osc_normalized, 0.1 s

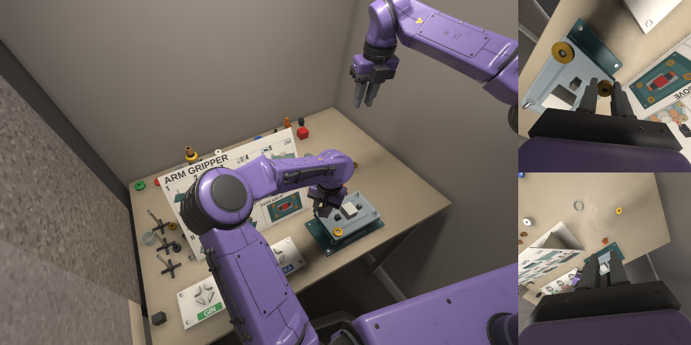R 591 -120 352, 0 0 -100, -18 -98 0, 21. L 436 34 91, 0 0 -100, 70 71 0, 26. Base. Camera 105 282 747, 63 -12 -77, -26 -96 -7

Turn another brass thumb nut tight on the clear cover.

[0.000, 0.000, 0.000, 0.000, 0.000, 0.000, 0.55, -0.001, -0.002, 0.006, 0.000, 0.003, -0.327, 0.99, 0.000, 0.000, 0.000]
